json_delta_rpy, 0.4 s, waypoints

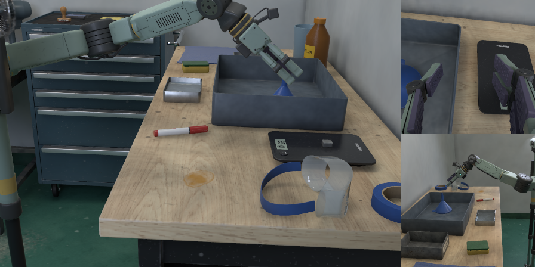R 246 -806 157, -6 -76 -65, -99 -2 10, 70. Camera -896 -634 439, 93 3 -37, 4 -100 3

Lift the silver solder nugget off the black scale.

{"arm": {"position": {"x": -89.2, "y": -23.9, "z": -20.0}, "rotation": {"roll": 0.1, "pitch": 0.1, "yaw": -0.1}}}
